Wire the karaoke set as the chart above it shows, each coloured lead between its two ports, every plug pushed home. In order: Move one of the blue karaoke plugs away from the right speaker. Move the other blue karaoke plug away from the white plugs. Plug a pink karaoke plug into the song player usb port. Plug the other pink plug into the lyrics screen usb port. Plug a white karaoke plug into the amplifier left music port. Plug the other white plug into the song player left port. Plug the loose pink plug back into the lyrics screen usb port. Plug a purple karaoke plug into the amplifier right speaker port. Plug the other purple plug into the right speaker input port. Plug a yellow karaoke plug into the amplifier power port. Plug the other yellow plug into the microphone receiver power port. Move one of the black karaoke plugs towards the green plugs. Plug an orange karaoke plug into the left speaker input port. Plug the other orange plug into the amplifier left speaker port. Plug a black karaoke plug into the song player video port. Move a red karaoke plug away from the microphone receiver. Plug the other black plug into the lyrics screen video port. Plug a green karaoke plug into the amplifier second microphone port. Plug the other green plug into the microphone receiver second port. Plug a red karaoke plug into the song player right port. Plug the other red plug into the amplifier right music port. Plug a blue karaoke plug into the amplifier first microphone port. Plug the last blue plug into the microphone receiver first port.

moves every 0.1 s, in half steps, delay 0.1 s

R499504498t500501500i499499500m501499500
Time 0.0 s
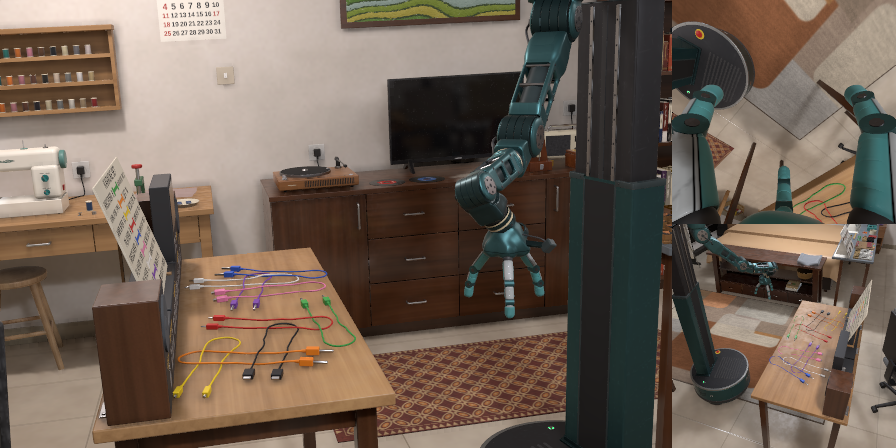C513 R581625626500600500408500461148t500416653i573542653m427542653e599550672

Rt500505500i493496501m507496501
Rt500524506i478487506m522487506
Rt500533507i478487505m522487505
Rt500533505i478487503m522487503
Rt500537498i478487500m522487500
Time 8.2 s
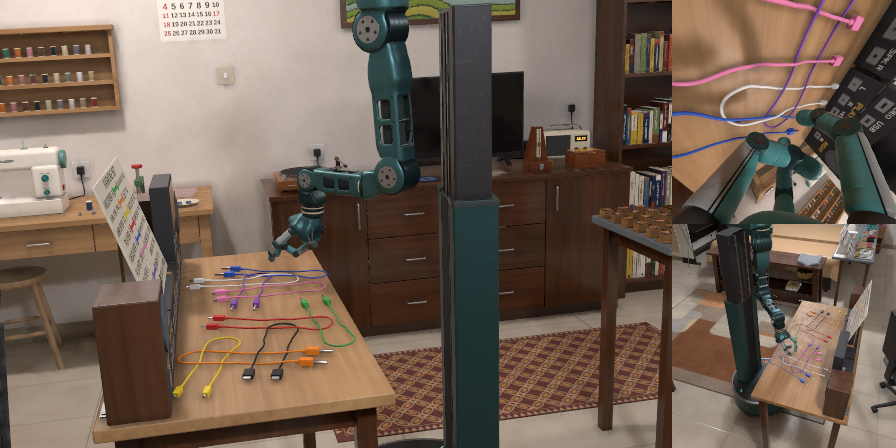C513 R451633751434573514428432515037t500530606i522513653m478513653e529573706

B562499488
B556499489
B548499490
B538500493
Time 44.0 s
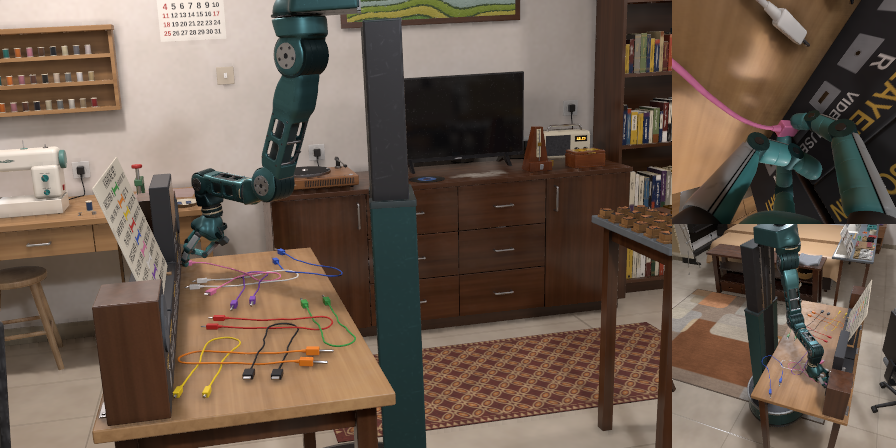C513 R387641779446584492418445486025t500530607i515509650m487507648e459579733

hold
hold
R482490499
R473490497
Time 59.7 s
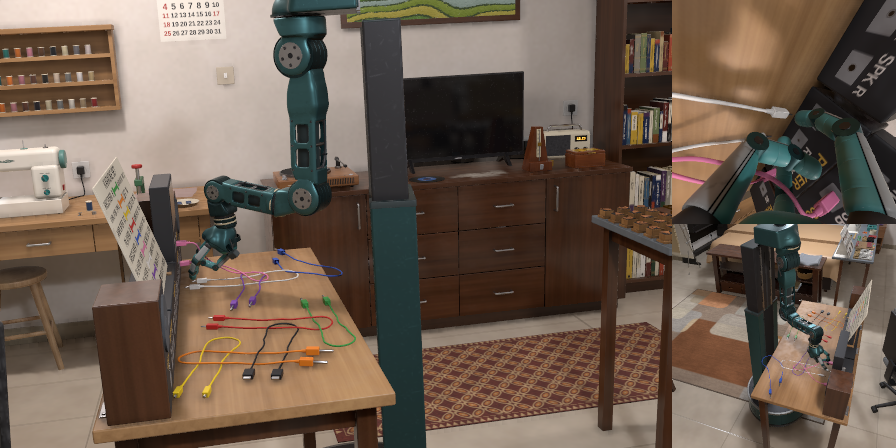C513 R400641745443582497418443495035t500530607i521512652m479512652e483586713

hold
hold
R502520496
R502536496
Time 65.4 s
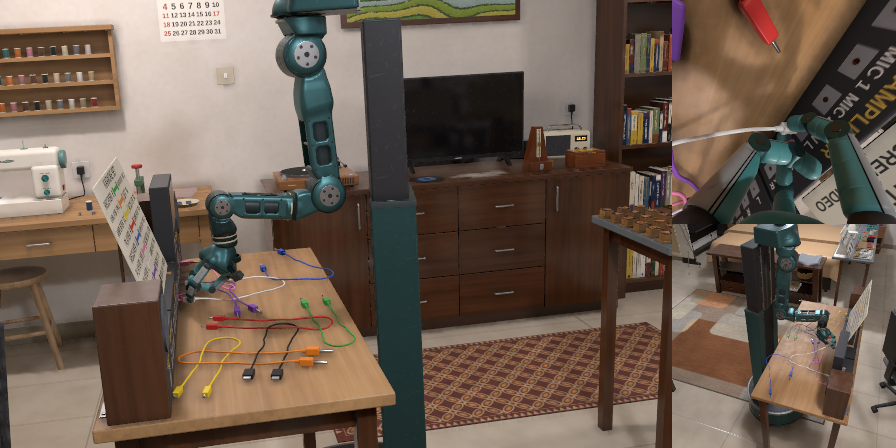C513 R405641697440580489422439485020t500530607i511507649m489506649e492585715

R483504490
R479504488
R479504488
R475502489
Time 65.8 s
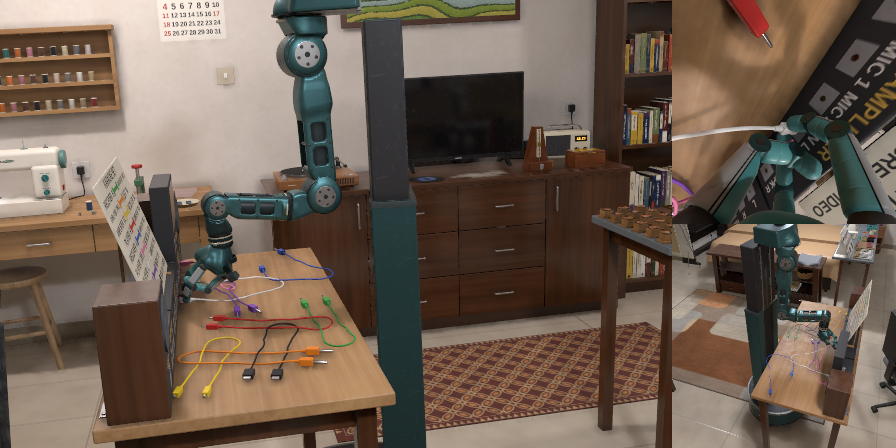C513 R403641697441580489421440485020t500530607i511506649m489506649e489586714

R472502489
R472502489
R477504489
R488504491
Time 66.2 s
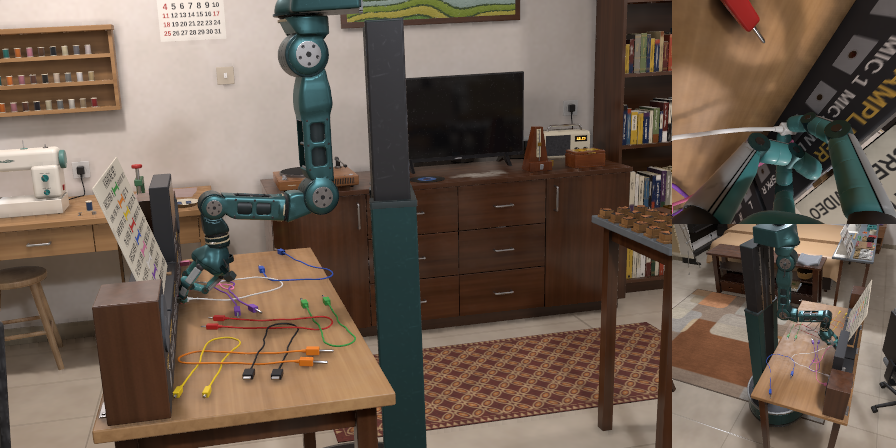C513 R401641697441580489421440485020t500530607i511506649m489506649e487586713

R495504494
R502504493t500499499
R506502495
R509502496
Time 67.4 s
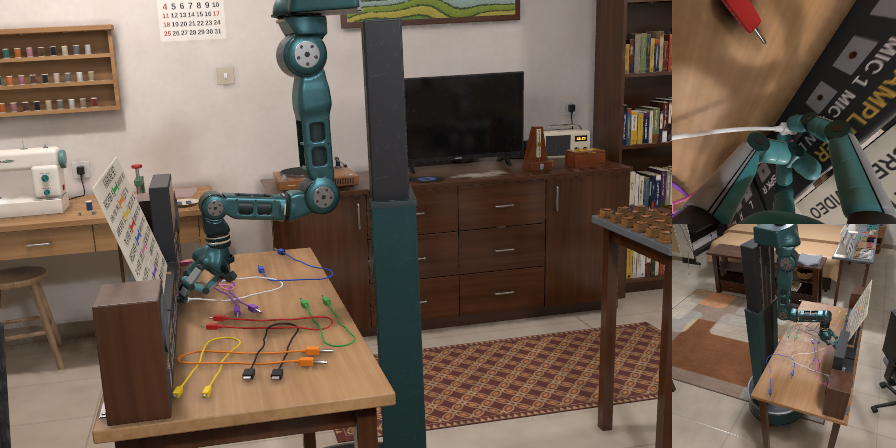C513 R401641697441580489422440485019t500529606i511506649m489506649e488586713

R486504491
R492504493
R500502493
hold
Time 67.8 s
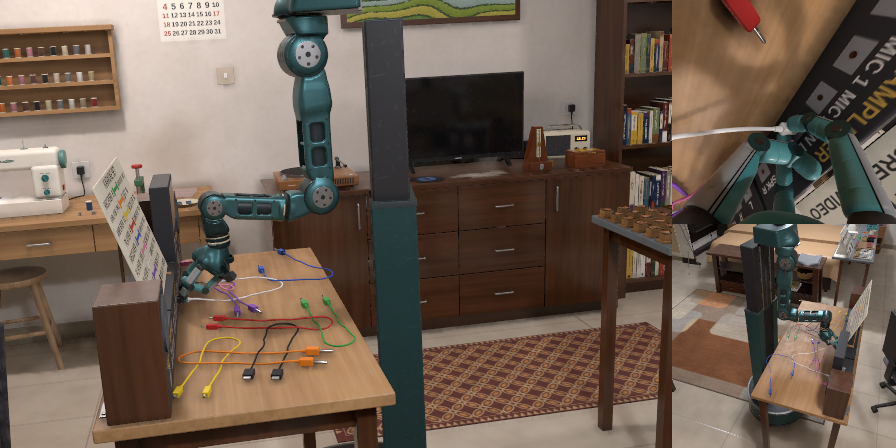C513 R401641697441580489421440485020t500529606i511506649m489506649e488586713

hold
hold
R491504492
R484504492
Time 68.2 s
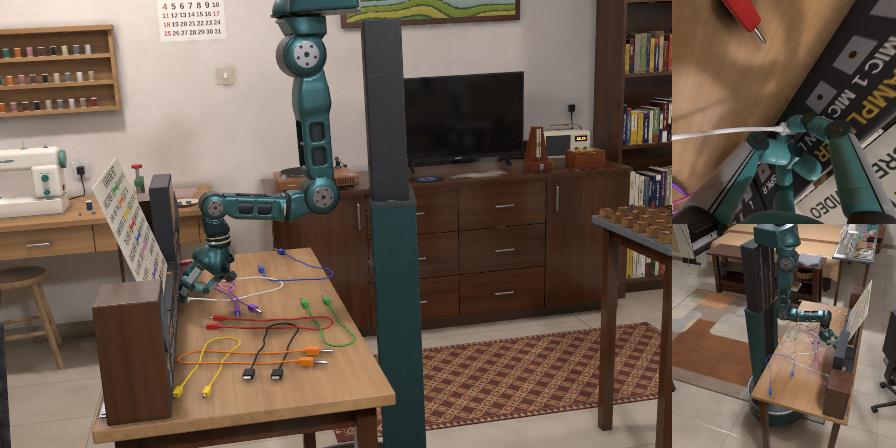C513 R401641697441580489422440485020t500529606i511507649m489506649e488586714

R478504491502500499500
R475504489
R473504490
R476504491
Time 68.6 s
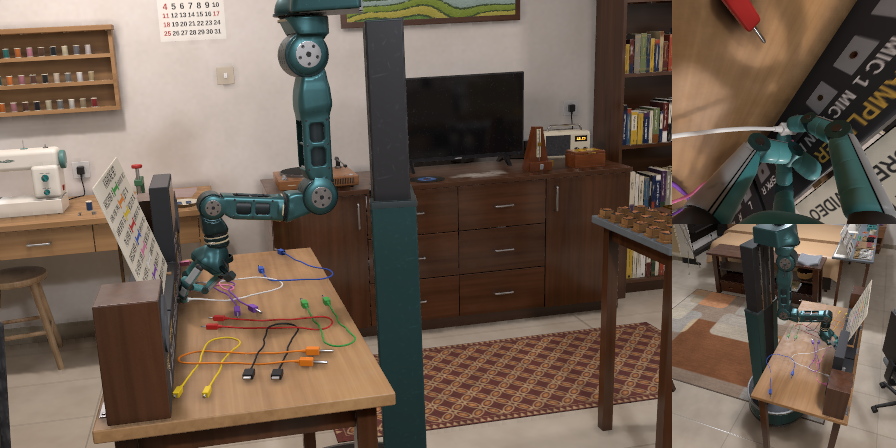C513 R401641697442581490421441485019t500529606i511506649m489506648e486586713

R483504490
R491504494
R499504496498500501500
R505504496
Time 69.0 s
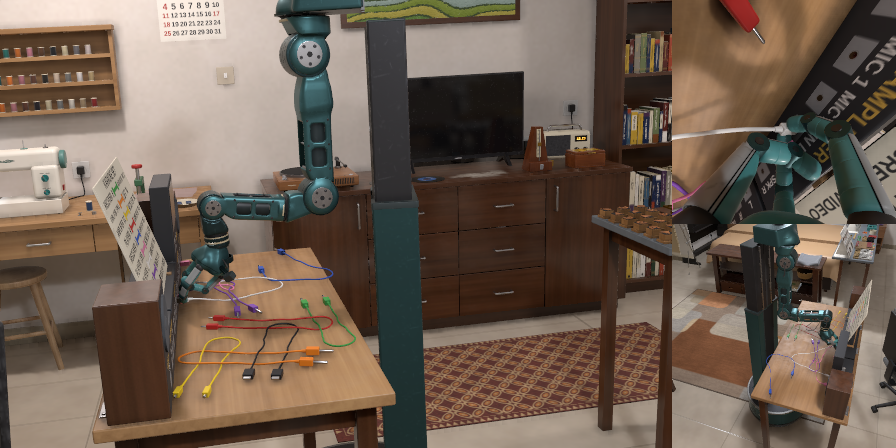C513 R401641697441580490421441485020t500529606i511506649m489506649e486586713

R505504496
hold
hold
hold
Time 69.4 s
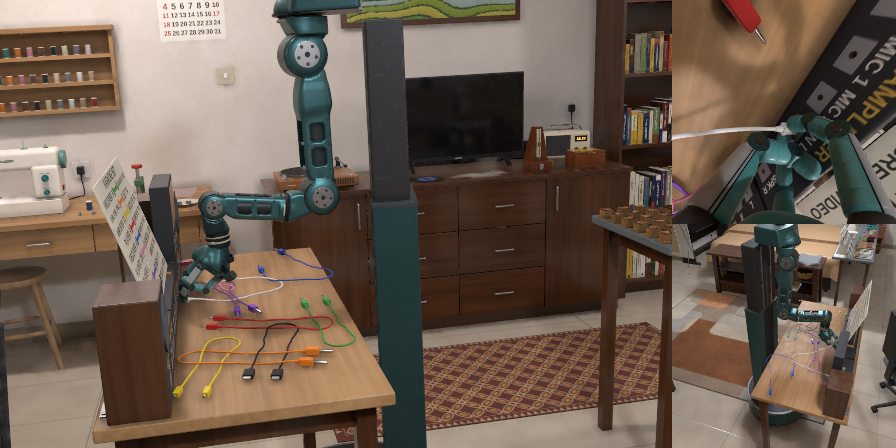C513 R401641697441580489421440486020t500529606i511507649m489506649e488586713

R498504491
R491504492
R486504491
R480504490
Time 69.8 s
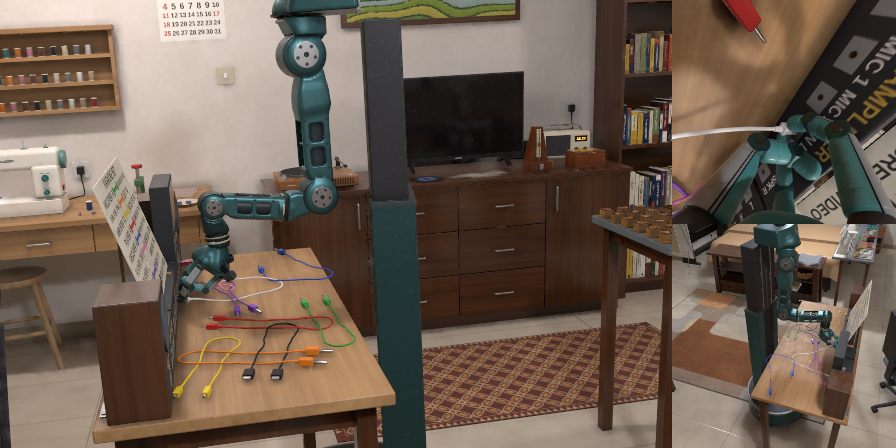C513 R401641697442580489421441485020t500529606i511507649m489506649e488586713

R475504489500502500500
R470504490
R470504490500500500500
R473504490
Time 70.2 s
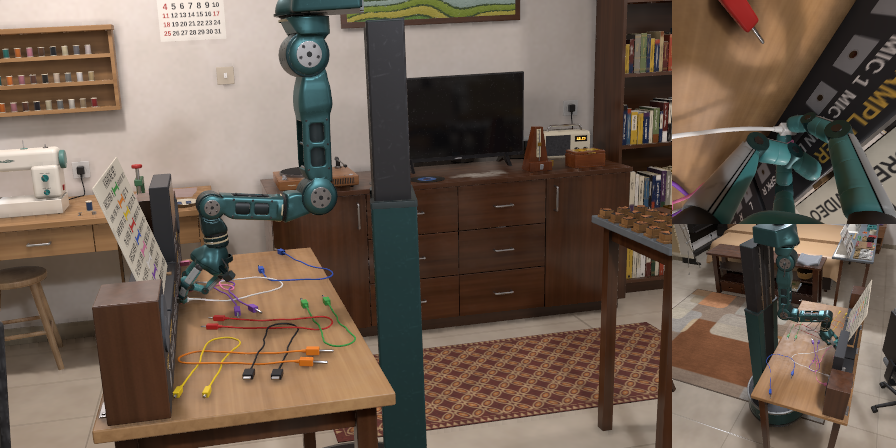C513 R401641697443581490420442486019t500529606i511506648m489506648e485586713

R480504493
R489504495
R499504496
R506504498
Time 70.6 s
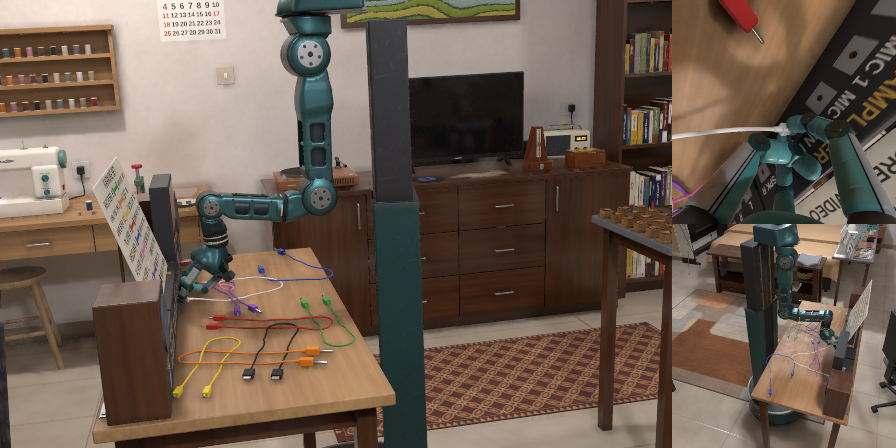C513 R401641697443581490420442485019t500529606i511506648m489507649e485586713

R506504498
hold
hold
hold
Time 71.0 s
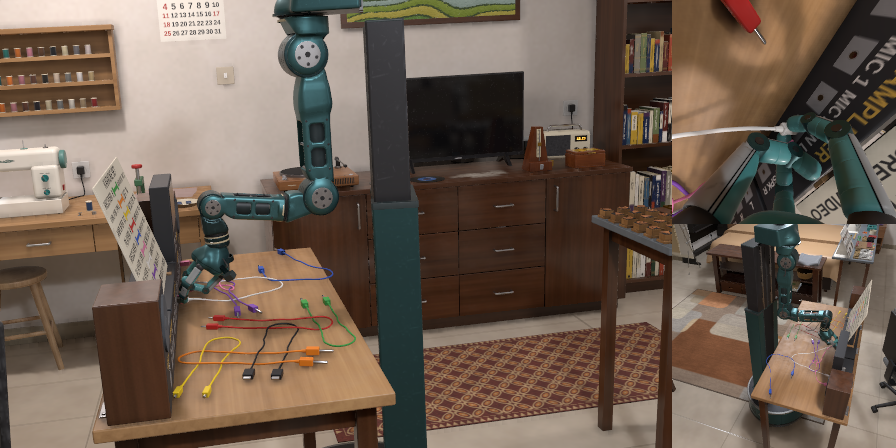C513 R401641697442581489420441486020t500529606i511506649m489507649e487586713

hold
R502504493
hold
hold
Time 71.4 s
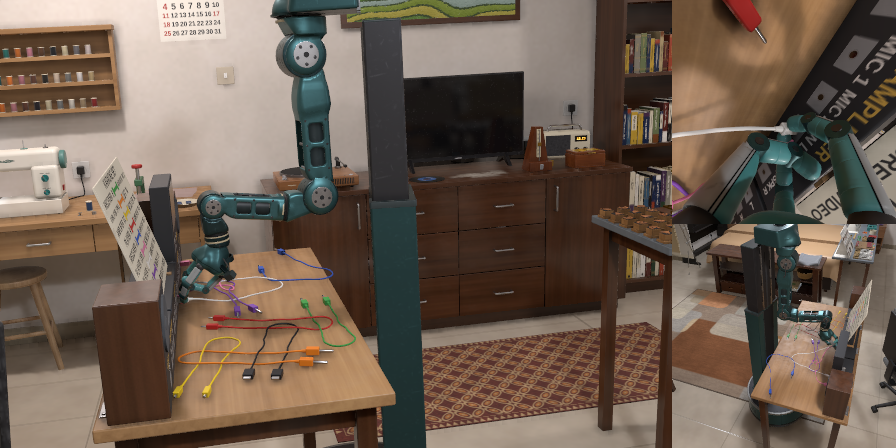C513 R401641697442581489420441486020t500529606i511507649m489506649e487586713

hold
R502504496t500500498i509505498m491505498
Rt500500499
Ri509505498m491505498
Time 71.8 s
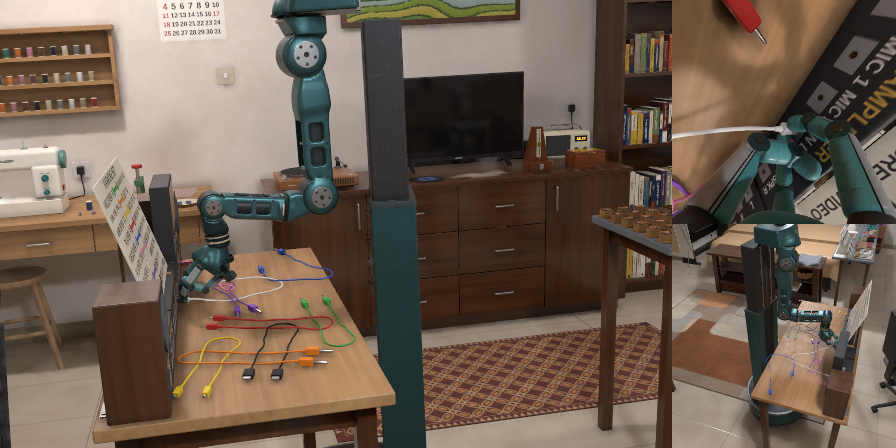C513 R401641697442581489421441485021t500529605i512507648m488507649e488586713

Rt500500501i510506500m490505500
Rt500501502i503502504m497502504
Ri498499504m502499504
Ri495497503m505497503
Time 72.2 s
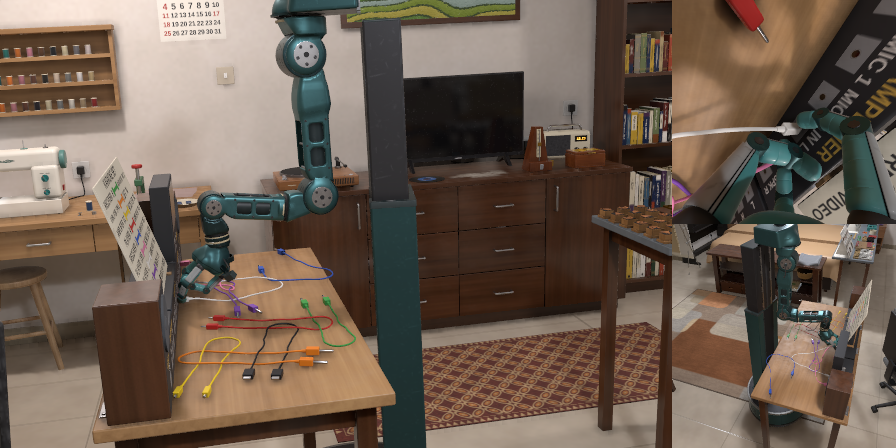C513 R401642697442581489420441486038t500529606i523513648m478513647e488586713

Ri496498502m503498502
Rm501499502
hold
Ri500500501
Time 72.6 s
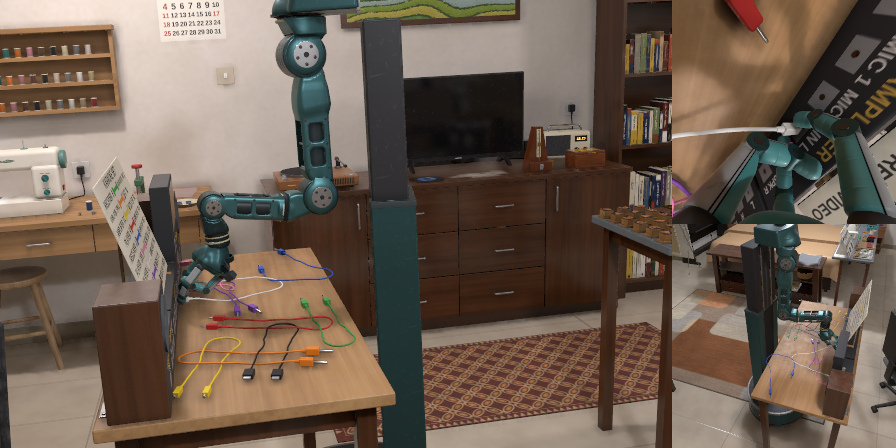C513 R401642697442581489420441486032t500530607i519511652m481511651e488586713

hold
hold
R505502494502500499500
R510500493502500496500
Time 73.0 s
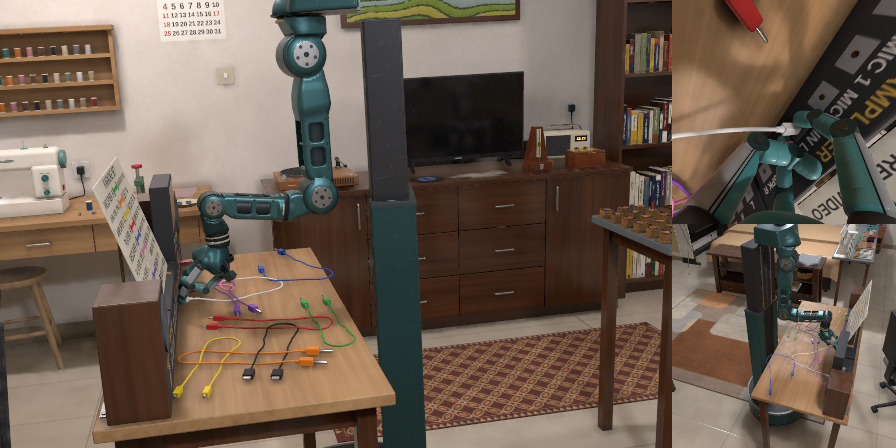C513 R401641697442581489420441486032t500530607i519511653m481511652e488586713

hold
R504502492
hold
hold
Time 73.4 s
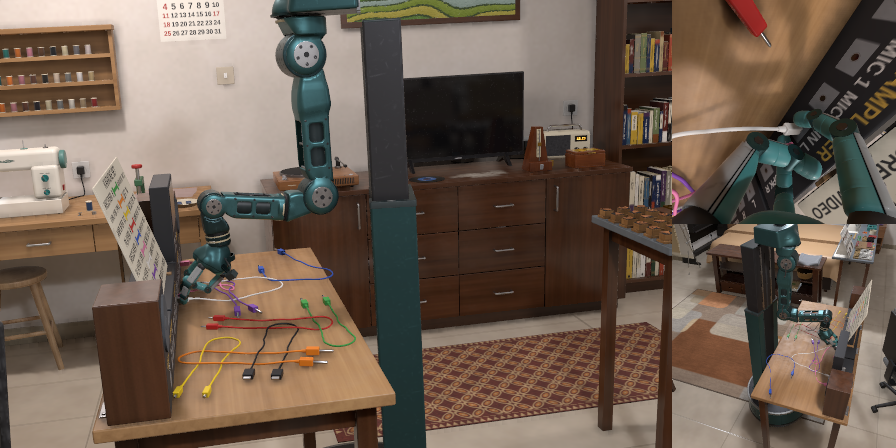C513 R402641697443582490419443485032t500530607i519511653m481511652e488586713

Ri491495500m509495500
Ri481489490m519489490
Ri481489489m519489489
Ri482489488m518489488
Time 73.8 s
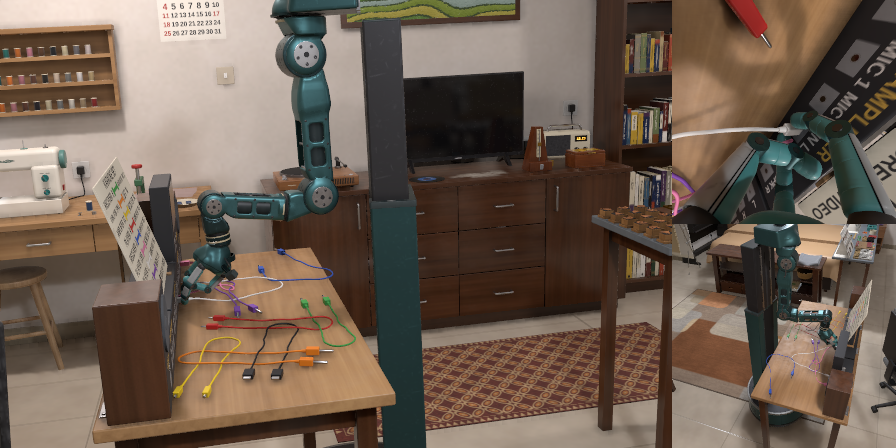C513 R403641697443582490419443485022t500530607i512507652m487507652e488586713

Ri482490488m518490488
Ri482490488m518490488
hold
Rt500499499
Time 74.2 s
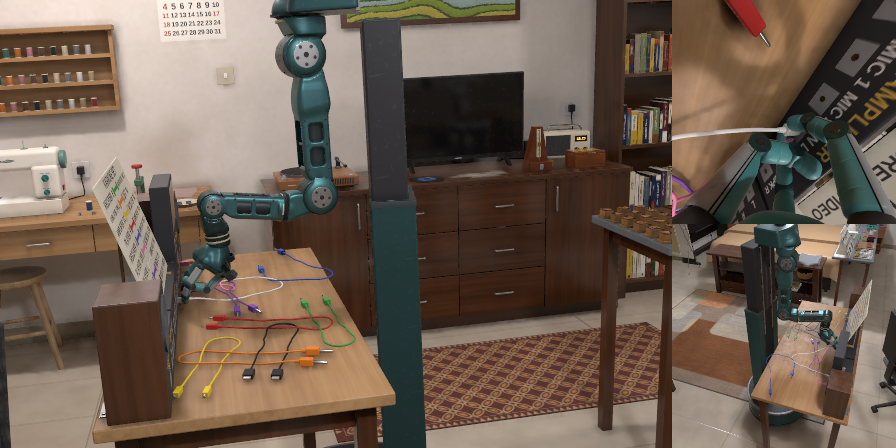C513 R402641697443582490419443485020t500529606i511506650m488507650e488586713

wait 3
R497502492
R491502492
R487500489
R482500489
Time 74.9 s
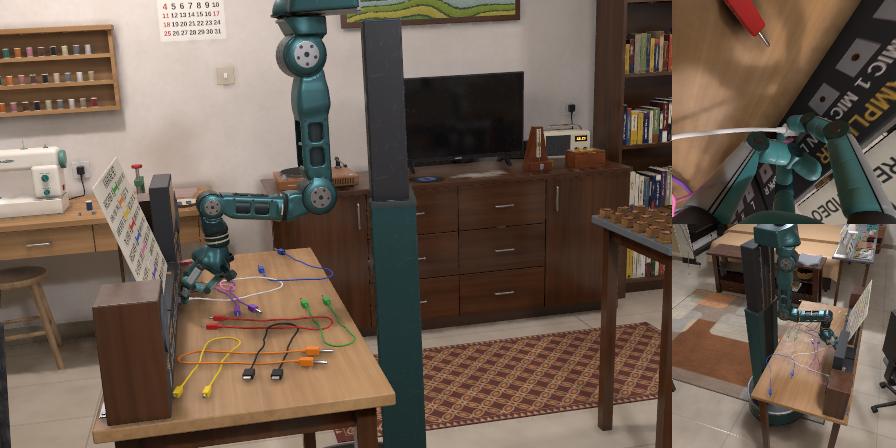C513 R402642697444582490419443485020t500529606i511506650m489507650e487586713

R477502489
R473502487t500500499
hold
R476500488
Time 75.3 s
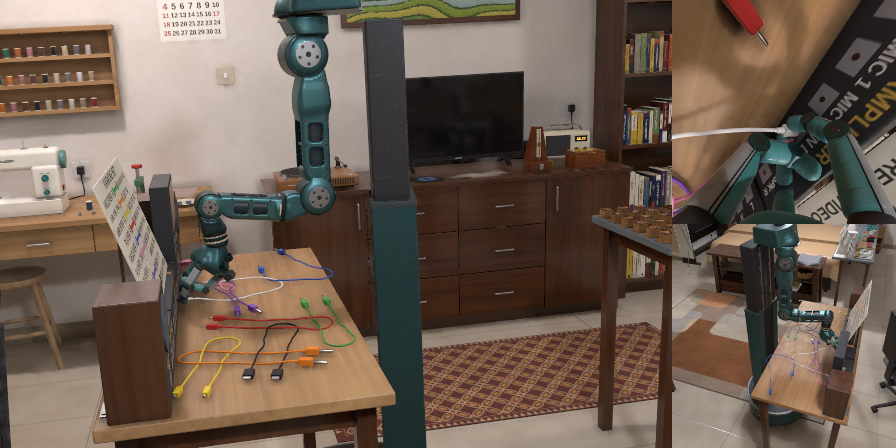C513 R401642697445583490419444485019t500529605i511506649m489506649e485586713

R483500490
R491500492t500500501
R500500493
R507500492
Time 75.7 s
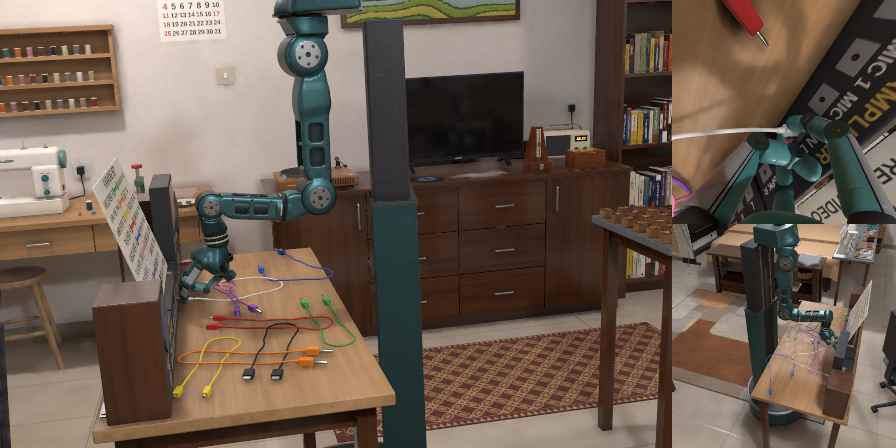C513 R402642697444582490419443485020t500529605i511506649m489507650e486586713

R507500492
R505500494
hold
hold
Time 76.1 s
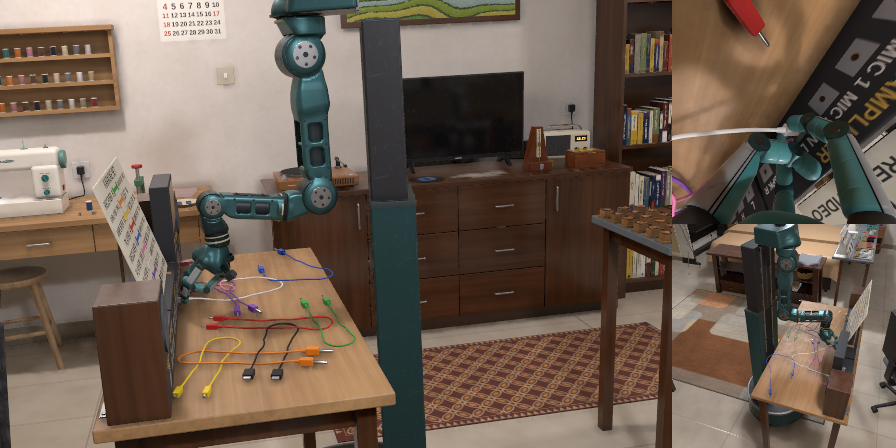C513 R402641697444582490419443485020t500529606i511506650m488507650e487586713

R498502491
R491502492
R486502491
R483502490
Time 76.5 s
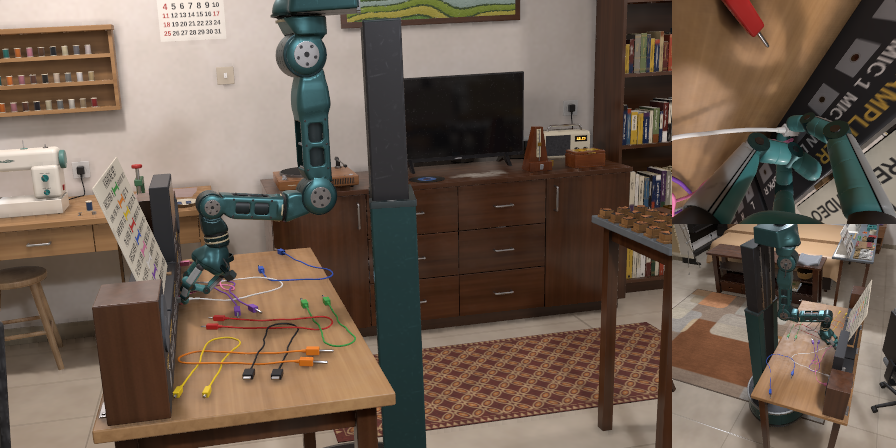C513 R402642697444582490419443485020t500529606i511506650m489507650e487586713

hold
hold
R491500492
R497500492
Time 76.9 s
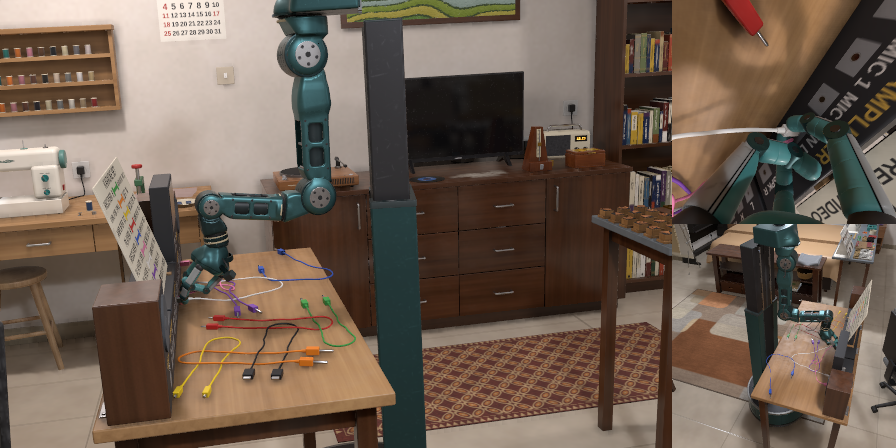C513 R402642697444582490419443485019t500529606i511506649m489507650e486586713

R498500491
hold
hold
R488502491
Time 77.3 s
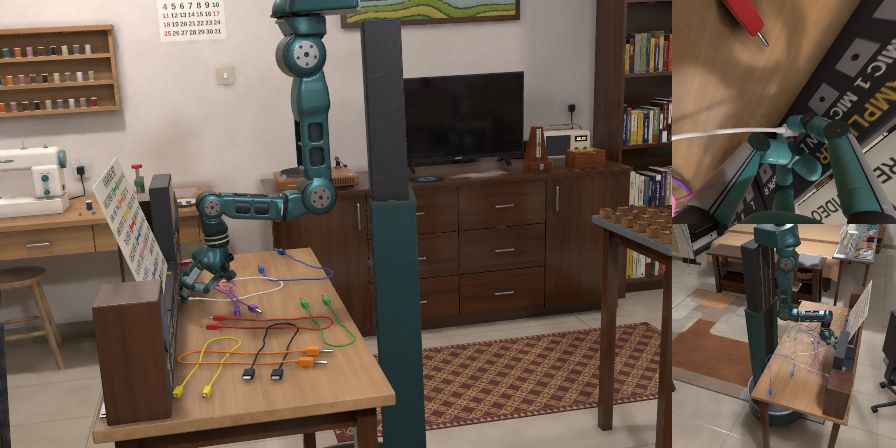C513 R402642697444582490419443485020t500529606i511506650m488507650e487586713

R482502489
R475502489
R468504486
hold
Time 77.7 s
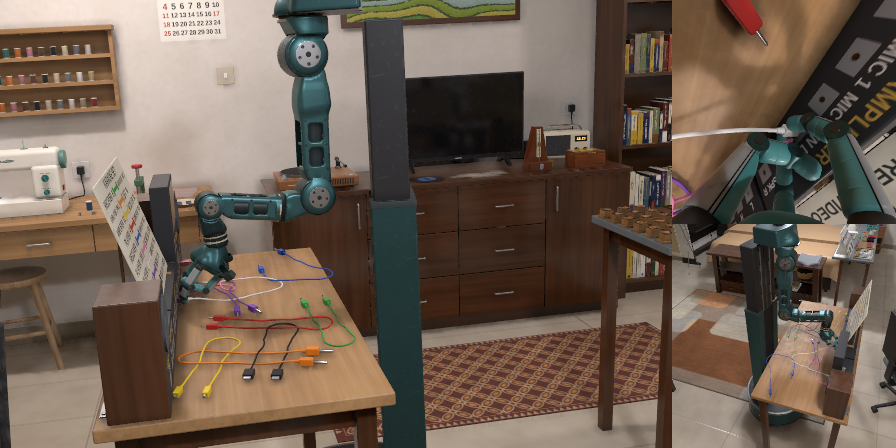C513 R401642697445583490419444485019t500529606i511506649m489506649e485586713

hold
R480502490
R491502492
R500502493
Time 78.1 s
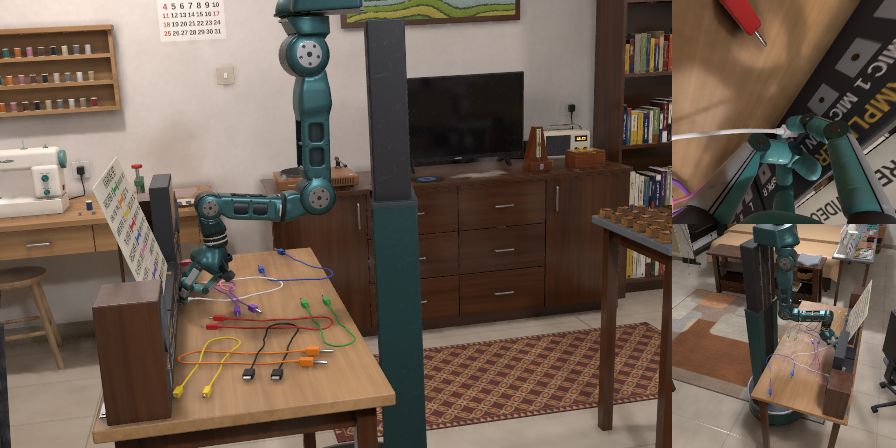C513 R401642697444582491419443485019t500529606i510506649m488507650e485586712

R506502495
R506502495
hold
hold
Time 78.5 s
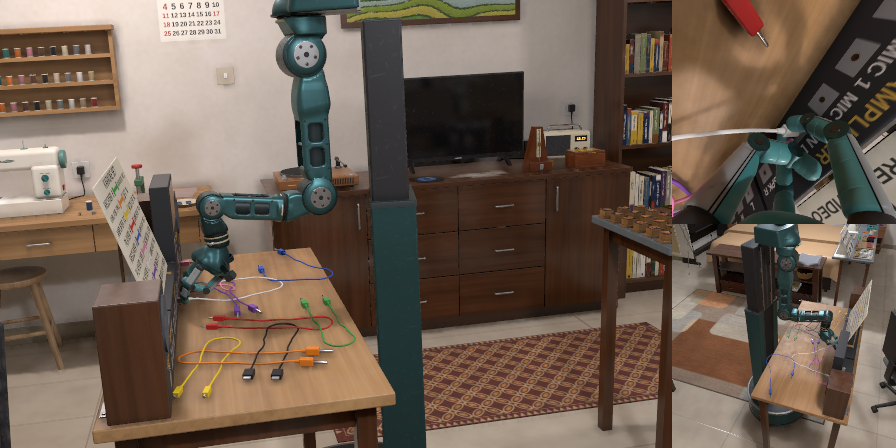C513 R402642697444582490419443485020t500529606i511506649m488507650e487586713

hold
R498502491
R493502490
R487502492
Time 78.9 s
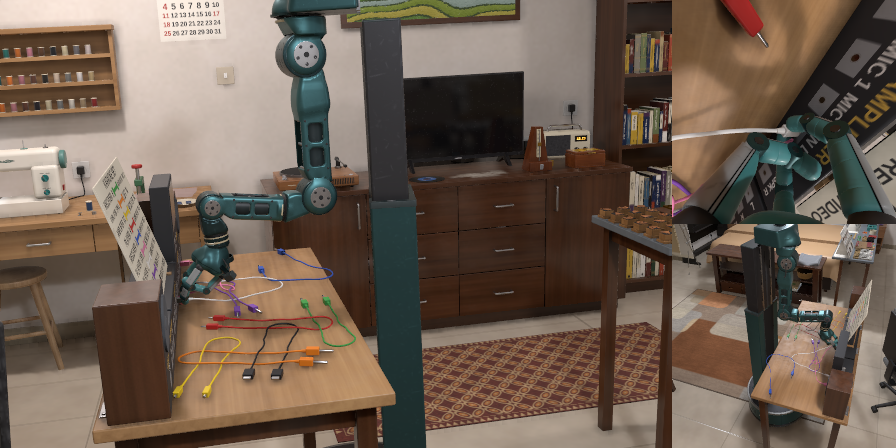C513 R402642697444582490419443485020t500529606i510506649m488507650e487586713

R483502490
R483502490
R486502491
R491502492
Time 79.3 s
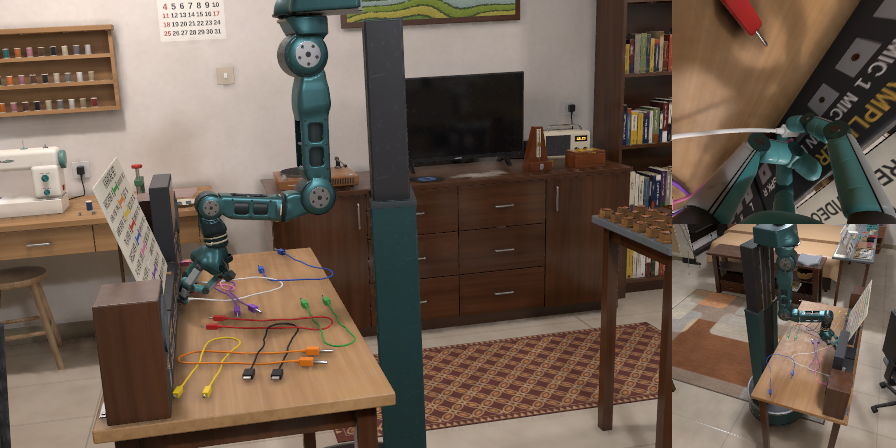C513 R401642697444582490419443485019t500529606i510506649m488507650e485586713

R497502492
R497502492
R497502492
hold
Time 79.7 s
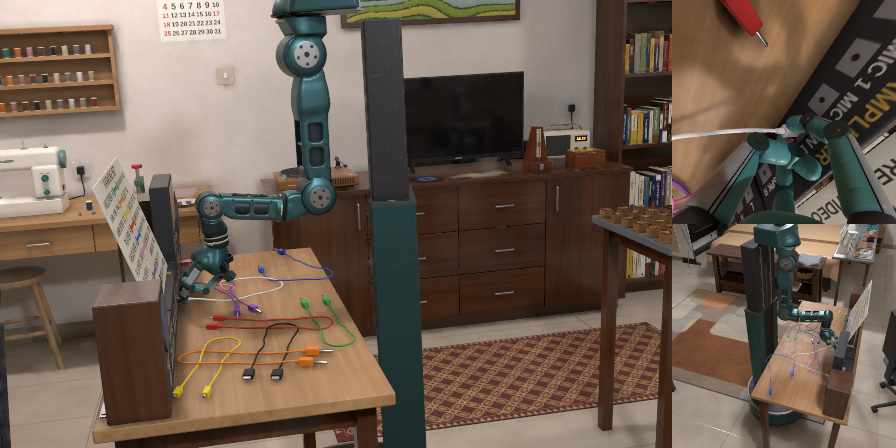C513 R402642697444582490419443485020t500529606i510506649m488507650e486586713

R497502492
Ri500500497m501499497
Rt500500499i509505499m491505499
Rm491505498
Rt500500499i509505498m491505498
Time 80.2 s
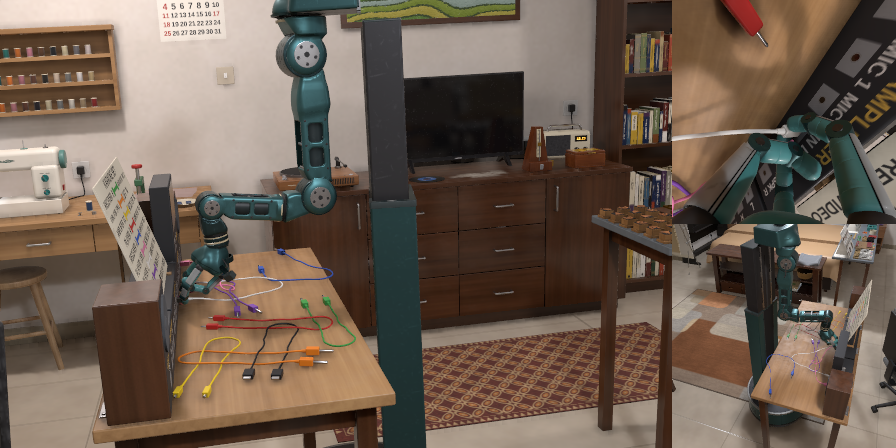C513 R401642697444582490419443485023t500529606i512507648m486508649e486586713

Ri510506501m491505501
Ri505503503m496502503
Rt500500501i501501504m499500504
Rt500501502i499499504m501499504
